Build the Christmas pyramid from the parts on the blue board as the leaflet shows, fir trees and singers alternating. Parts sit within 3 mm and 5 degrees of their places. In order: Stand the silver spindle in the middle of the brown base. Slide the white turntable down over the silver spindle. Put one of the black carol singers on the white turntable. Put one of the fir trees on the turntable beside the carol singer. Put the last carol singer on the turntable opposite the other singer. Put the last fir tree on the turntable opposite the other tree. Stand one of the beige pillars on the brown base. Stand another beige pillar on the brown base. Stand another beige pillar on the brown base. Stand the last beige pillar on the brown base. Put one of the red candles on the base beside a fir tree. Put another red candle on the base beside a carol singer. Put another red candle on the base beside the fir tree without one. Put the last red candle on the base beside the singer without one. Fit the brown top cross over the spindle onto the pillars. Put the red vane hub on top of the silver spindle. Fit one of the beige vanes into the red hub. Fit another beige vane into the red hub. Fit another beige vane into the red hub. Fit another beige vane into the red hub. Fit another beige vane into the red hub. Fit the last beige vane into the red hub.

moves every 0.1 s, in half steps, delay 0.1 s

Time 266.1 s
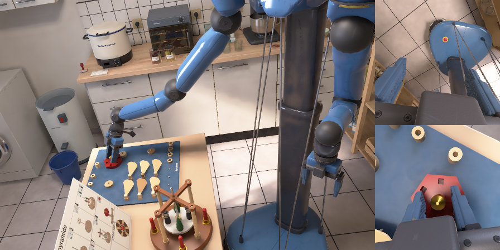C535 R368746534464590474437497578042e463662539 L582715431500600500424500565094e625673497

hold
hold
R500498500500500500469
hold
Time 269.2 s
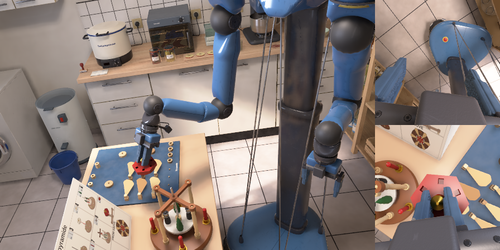C535 R428699468466588467427498569021e509682525 L582715431500600500424500565094e625673497

R561458429498496499500
R561458429498494499500
R562458429
R562458429497496501500
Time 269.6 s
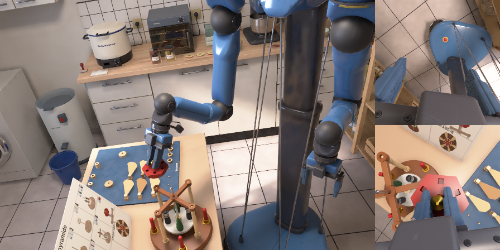C535 R441690452467588465425499566021e508682521 L582715431500600500424500565094e625673497

R562460431497496501500
R557464431498494499500
R541484437498494499500
R522508446498496499500
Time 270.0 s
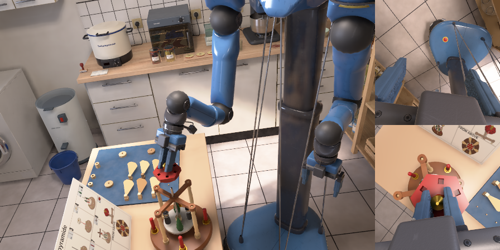C535 R454682437468587463423499564021e507680512 L582715431500600500424500565094e625673497

R506526463
R495530478498498499500
R493520490
hold
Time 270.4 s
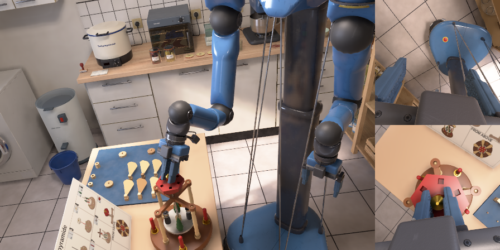C535 R455687429469587462422500563021e507680509 L582715431500600500424500565094e625673497

hold
hold
hold
hold
R502500501
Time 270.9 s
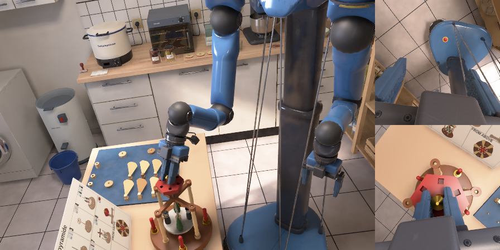C535 R455688429469587461422500563021e507680510 L582715431500600500424500565094e625673497

R502502501499498502500
R502508501
R502512501
R503518499
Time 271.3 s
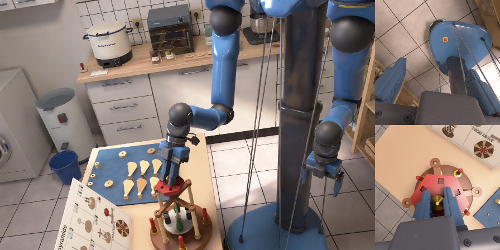C535 R455689429469587461421500562021e508680511 L582715431500600500424500565094e625673497

R500522500
R500522500
R500522500
R500512500
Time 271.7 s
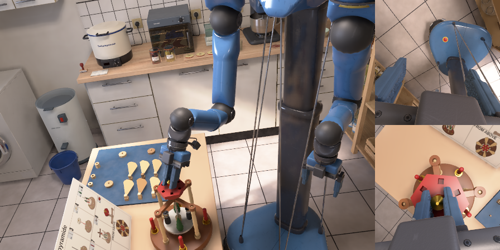C535 R456694429469587461421500562021e509681513 L582715431500600500424500565094e625673497

hold
hold
R500502500
R500502500500500500511
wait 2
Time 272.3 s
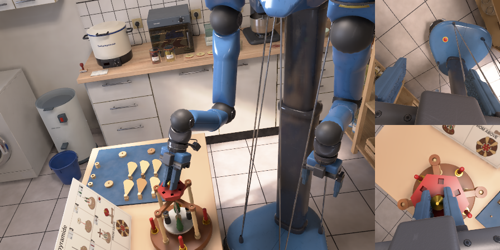C535 R456695429469586461421500562021e510681513 L582715431500600500424500565094e625673497

hold
hold
hold
R506486507
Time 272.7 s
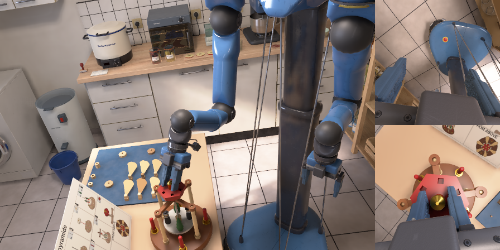C535 R456695429469587461421500562032e510681513 L582715431500600500424500565094e625673497

R511470514
R511462518
R511466520
R504478526500498500500
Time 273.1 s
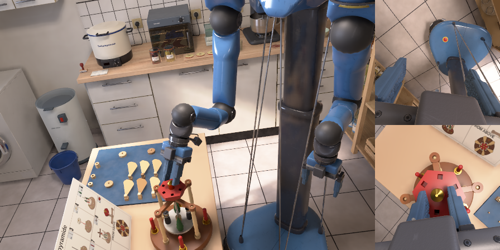C535 R457690432469586461421500562032e510681514 L582715431500600500424500565094e625673497

R493492536500494500500
R480508555500488500500
R468520571500484500500
R463526582498482499500
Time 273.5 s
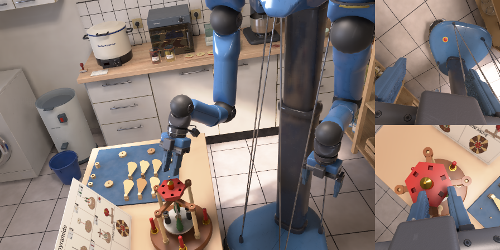C535 R456688440471586459418500558032e511682518 L582715431500600500424500565094e625673497

R460528589497480501500
R460532589499480502500
R462538588499480502500
R464546585499480502500
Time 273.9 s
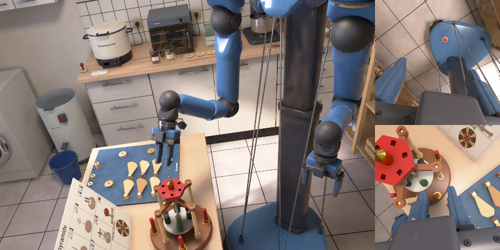C535 R447694459477586454411501545032e516683528 L582715431500600500424500565094e625673497

R464554580499480502500
R466562575500480500500
R468570571500480500500
R471572570499480502500
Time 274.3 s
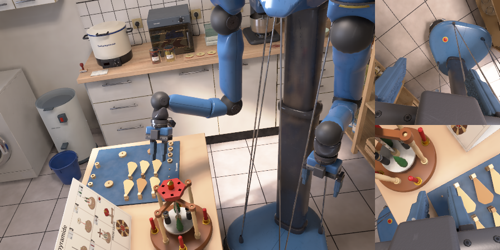C535 R439706477485585449405501530032e519683531 L582715431500600500424500565094e625673497

R471574568499480502500
R472574566499480502500
R470574566501480503500
R473572565502480501500
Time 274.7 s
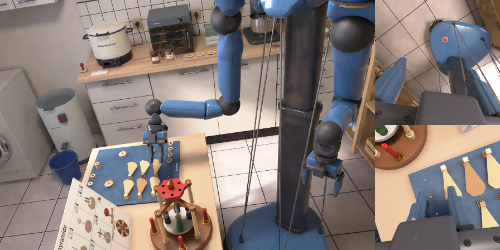C535 R433722493492584446401500515032e516683531 L582715431500600500424500565094e625673497

R475566561500482500500
R481550546500486500500
R486534531502492501500
R493516516502496501500
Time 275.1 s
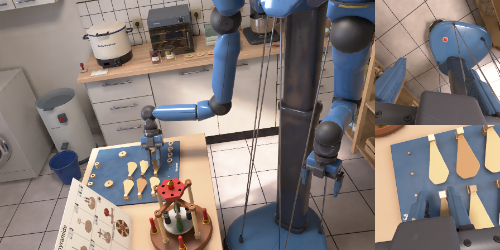C535 R427737506500583445400500501032e507682532 L582715431500600500424500565094e625673497

hold
R503500499
hold
hold
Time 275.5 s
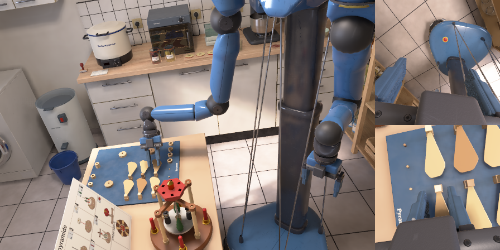C535 R427739508500584445400500499032e506682533 L582715431500600500424500565094e625673497

hold
R498510495
R497520488500502500500
R499526482
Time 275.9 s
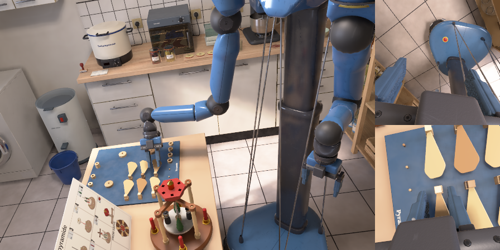C535 R426741507500584445400500500032e506682533 L582715431500600500424500565094e625673497

R499528482
R500526485
R499520487
R500510491
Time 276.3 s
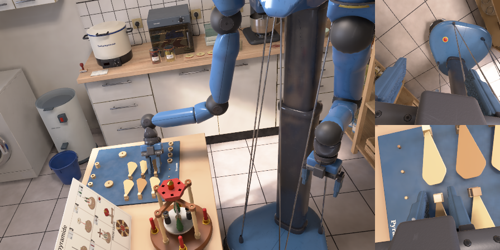C535 R426747503500584446400500500032e505682532 L582715431500600500424500565094e625673497

R501502498
hold
R500498500500500500468
hold
R500500500
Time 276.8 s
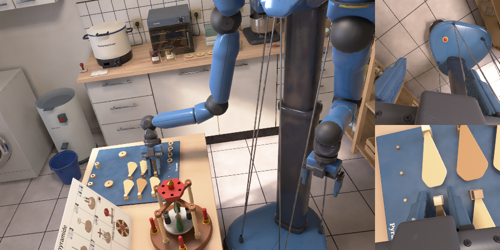C535 R426747502500584445400500500032e505682532 L582715431500600500424500565094e625673497

hold
hold
hold
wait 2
R500482500
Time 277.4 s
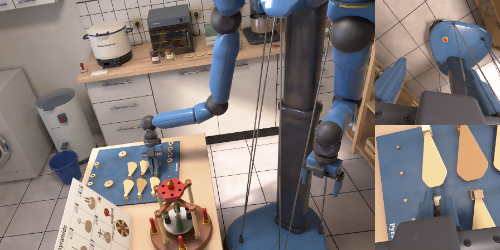C535 R426747502500584445400500500012e505682532 L582715431500600500424500565094e625673497

R502464496500502500500
R508452486500506500500
R517446472500510500500
R528440453500516500500
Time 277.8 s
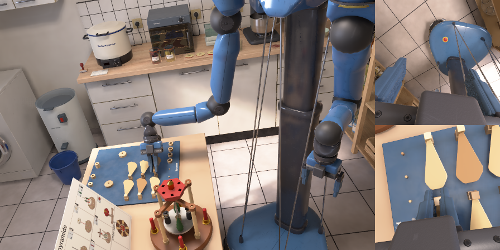C535 R427741501499584446400500503012e507682532 L582715431500600500424500565094e625673497

R539436437498522499500
R542436431497524501500
R540440435497524501500
R532454449498518499500
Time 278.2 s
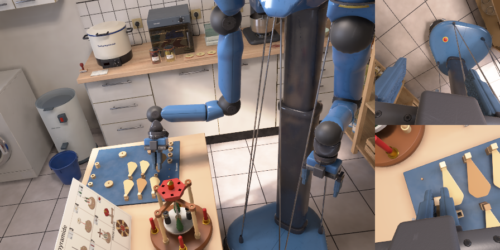C535 R435727489490584447402500518012e519683531 L582715431500600500424500565094e625673497

R520470465498512499500
R510484483498506499500
R502496495500502500500
hold
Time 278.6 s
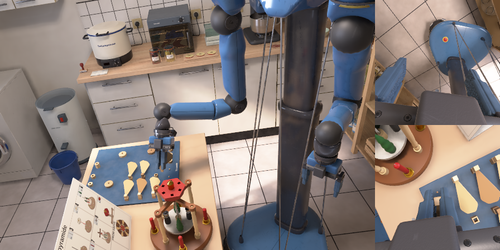C535 R440719480484584447404500528012e525683533 L582715431500600500424500565094e625673497

hold
R507488490500504500500
R515476476500510500500
R525462459500516500500
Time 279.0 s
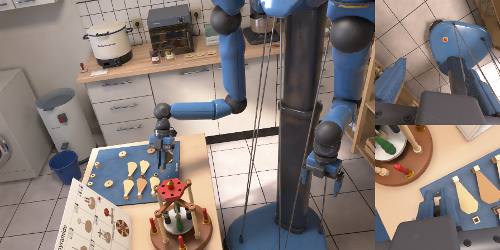C535 R440719479484584448405500530012e525683533 L582715431500600500424500565094e625673497

R534450445500520500500
R539442437500522500500
R541440433498524499500
R541438433498526499500
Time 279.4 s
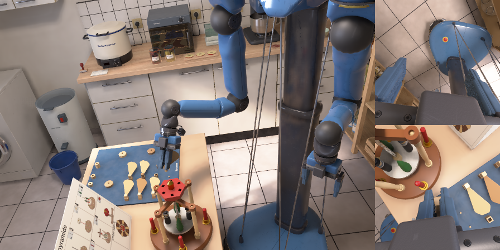C535 R447708468476584451410499543012e527683535 L582715431500600500424500565094e625673497

R541438433498524499500
R541440433498524499500
R541440433500526500500
R539444437501524498500
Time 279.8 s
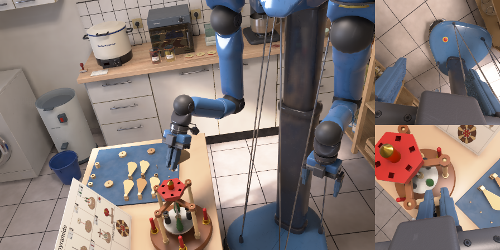C535 R456695453467584456420500560012e521683533 L582715431500600500424500565094e625673497

R533452440499522497500
R519476447500522500500
R505498454501522498500
R492516468501518498500
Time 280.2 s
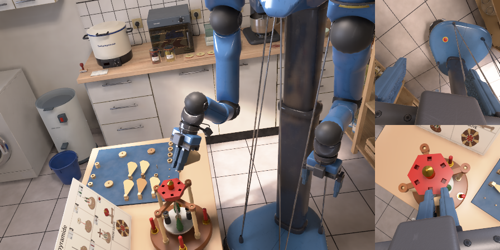C535 R463685440460584463432500574012e515682520 L582715431500600500424500565094e625673497

R487524481501512498500
R491516491500506500500
hold
hold
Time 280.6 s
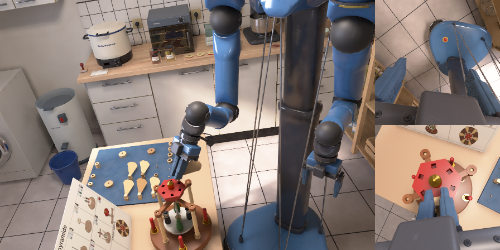C535 R462689434457584468440500580012e513682515 L582715431500600500424500565094e625673497

hold
R503502499501500498500
R502506496
R501510498
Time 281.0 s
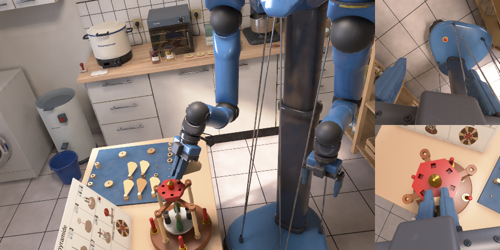C535 R462689435457585468440500580012e513682515 L582715431500600500424500565094e625673497

R500514500
R500514500
R500512500
hold
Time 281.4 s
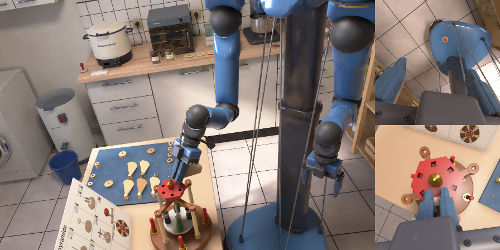C535 R462692434457585469440500580012e514682516 L582715431500600500424500565094e625673497

R500502500
hold
hold
R501508503499500502500
R500516504497500503500
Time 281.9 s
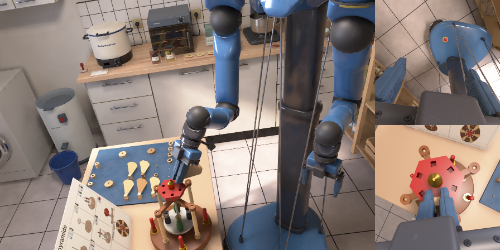C535 R462693434457585469440500580012e514682517 L582715431500600500424500565094e625673497

R501512503
hold
hold
hold
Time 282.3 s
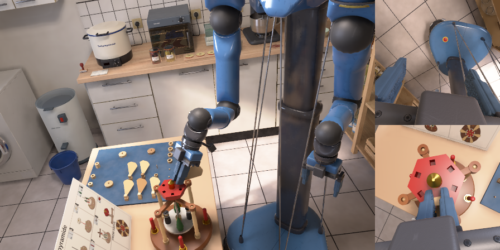C535 R462695435456584467440500580012e515682519 L582715431500600500424500565094e625673497

R500502500500500500510
R499502502500500500504
hold
hold
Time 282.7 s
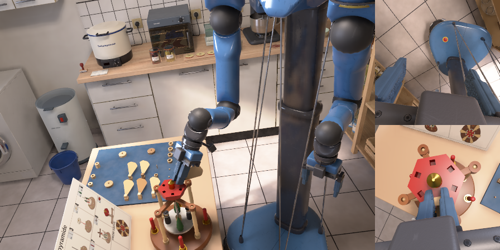C535 R462695435456583467440500580012e515682520 L582715431500600500424500565094e625673497

hold
hold
hold
hold
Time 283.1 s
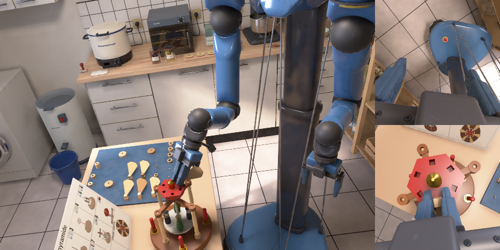C535 R462695435456584467440500580016e515683520 L582715431500600500424500565094e625673497

hold
R506484505
R515470511500500500514
R517466516
R511466520500496500500
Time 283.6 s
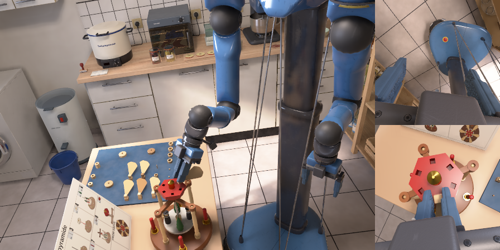C535 R464692436456584467440500580016e515682520 L582715431500600500424500565094e625673497

R492472527500490500500
R469482539501486498500
R450488552501480498500
R435492561500474500500
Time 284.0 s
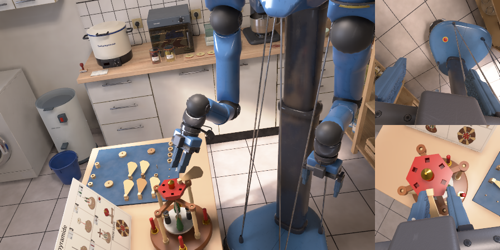C535 R462686442459584464435501576030e515683522 L582715431500600500424500565094e625673497

R431506565500470500500
R434522564502468501500
R444546556501468503500
R453568547499468502500
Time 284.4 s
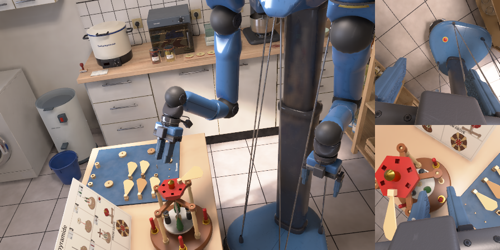C535 R447687456468584456420501560030e515683526 L582715431500600500424500565094e625673497

R463582538500468500500
R467586534502470501500
R470588533502472501500
R470590533502472501500
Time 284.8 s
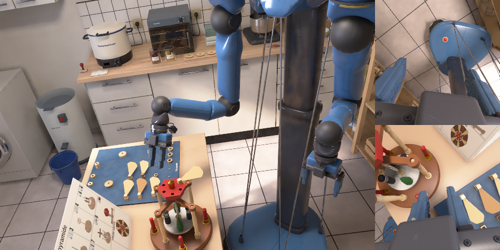C535 R438705465480584449408501538030e516683530 L582715431500600500424500565094e625673497

R470590533499472502500
R470588533499472502500
R471584531502472501500
R473576530502474501500
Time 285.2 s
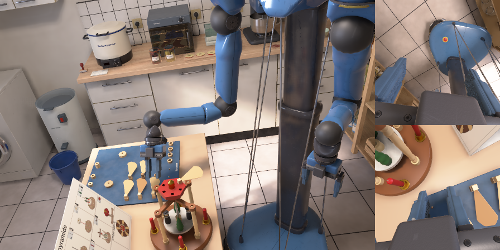C535 R432725473491584446401501517030e512683529 L582715431500600500424500565094e625673497

R480560524502482501500
R486540516502488501500
R495518506
R499504502
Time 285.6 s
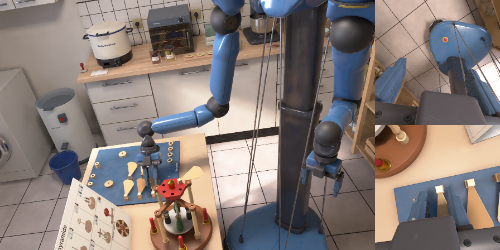C535 R427739478499584446400501502030e505682528 L582715431500600500424500565094e625673497

hold
R500498500500500500500
R501500498
R499510493
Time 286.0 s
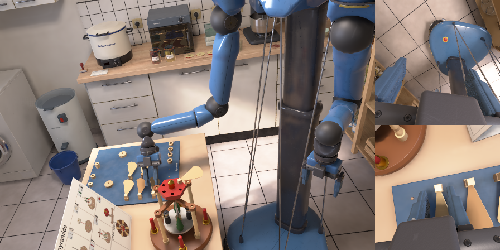C535 R427739478500584446400500501030e504682528 L582715431500600500424500565094e625673497

R499520487500498500500
R499524482
R500526480499500502500
R501524483
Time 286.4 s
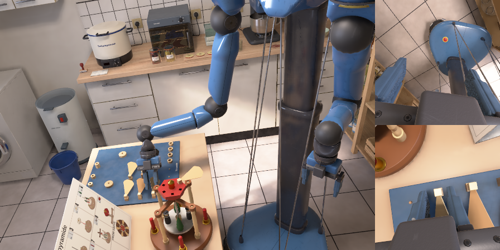C535 R427743475500584446400501500030e503682527 L582715431500600500424500565094e625673497

R501520487
R501512494
hold
hold
